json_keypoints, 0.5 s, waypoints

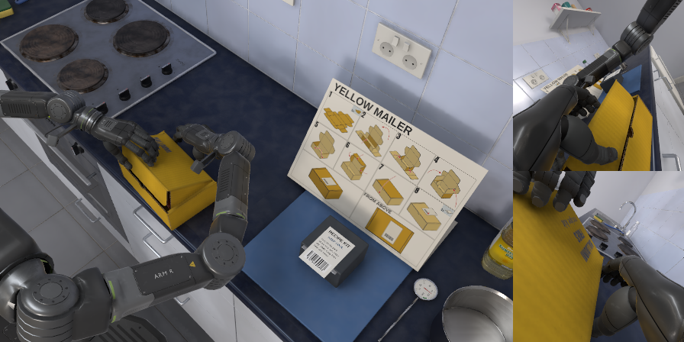R 542 9 48, -7 39 -92, 15 91 38, 75, tips 15 2 125, 20 92 125, 4 92 125, -12 93 121, -27 94 108. L 402 28 130, 12 -54 -83, -26 79 -55, 71, tips 16 -4 125, 20 -90 126, 4 -89 125, -12 -90 121, -28 -91 108. Base. Camera -13 -681 1108, 47 38 -80, 63 -78 1
{"right": {"points": [551.2, -38.1, 158.3, 535.2, -34.4, 30.3, 549.5, 52.3, 66.3], "thumb": [15.1, 2.2, 124.7], "index": [20.4, 92.2, 125.2], "middle": [4.0, 92.1, 125.4], "ring": [-12.2, 92.7, 121.3], "little": [-27.2, 93.5, 107.6]}, "left": {"points": [386.8, 92.9, 229.6, 389.6, 63.7, 104.8, 413.5, -7.9, 154.9], "thumb": [16.3, -4.0, 125.1], "index": [20.3, -90.2, 125.6], "middle": [4.2, -89.1, 125.4], "ring": [-12.3, -89.8, 121.4], "little": [-27.6, -91.5, 108.4]}, "base": [0.0, 0.0, 0.000]}

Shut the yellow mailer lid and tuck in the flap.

{"right": {"points": [550.8, -38.4, 158.2, 534.8, -34.5, 30.2, 549.0, 52.2, 66.3], "thumb": [15.2, 1.9, 124.7], "index": [21.4, 92.2, 125.2], "middle": [4.0, 93.0, 125.4], "ring": [-12.2, 92.2, 121.7], "little": [-27.2, 93.5, 107.7]}, "left": {"points": [386.0, 78.9, 228.9, 387.7, 54.3, 106.3, 404.5, -6.2, 139.0], "thumb": [15.6, -11.2, 125.1], "index": [20.5, -86.2, 126.5], "middle": [4.2, -87.1, 125.4], "ring": [-12.3, -83.8, 121.4], "little": [-27.4, -85.7, 109.5]}}
